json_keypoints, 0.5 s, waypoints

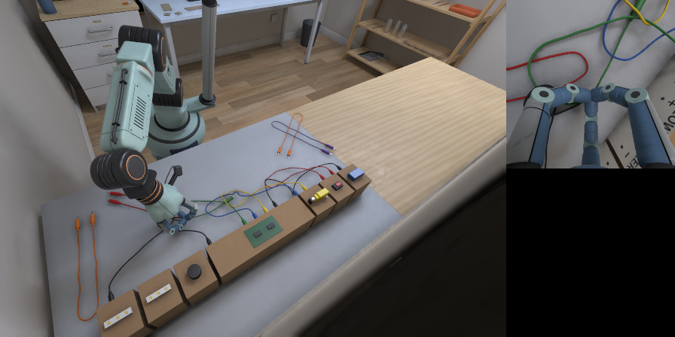R 552 -159 34, 13 31 -94, 97 14 18, 0, tips 0 -6 135, 6 3 136, -6 4 135. Base. Camera 885 -190 636, -50 38 -78, 54 84 6
{"arm": {"points": [536.7, -197.2, 146.8, 542.5, -160.9, 32.1, 562.0, -158.1, 35.7], "thumb": [0.0, -6.4, 134.5], "index": [5.7, 3.4, 136.2], "middle": [-5.9, 4.3, 135.0]}, "base": [0.0, 0.0, 0.000]}

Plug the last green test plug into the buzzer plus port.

{"arm": {"points": [511.8, -266.3, 222.9, 531.7, -234.4, 108.5, 550.6, -239.8, 112.0], "thumb": [0.0, -1.2, 131.2], "index": [-2.8, -1.8, 129.8], "middle": [0.2, 0.4, 130.7]}, "base": [-0.4, -0.4, 0.000]}
